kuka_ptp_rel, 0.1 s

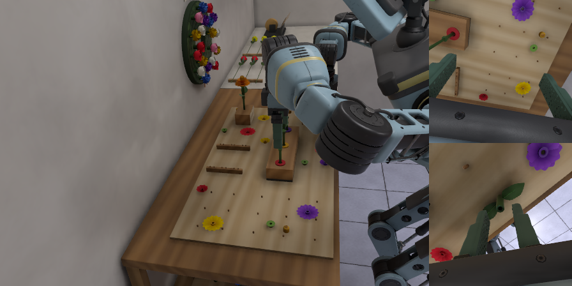R joints 121 59 -91 141 89 -90 -68, 343 -224 877, 0 -1 -100, -50 -86 0, 31. L joints 148 49 -94 114 -67 98 -115, 438 221 1043, 0 0 -100, 0 100 0, 110. Torso joints 357. Base. Camera 332 1062 1545, 28 -80 -53, -96 -26 -10

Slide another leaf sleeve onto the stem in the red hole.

R: PTP_REL {A1 -0.62, A2 -0.08, A3 -0.33, A4 -0.15, A5 -0.87, A6 0.30, A7 -0.05}
R: GRIP(23.2)
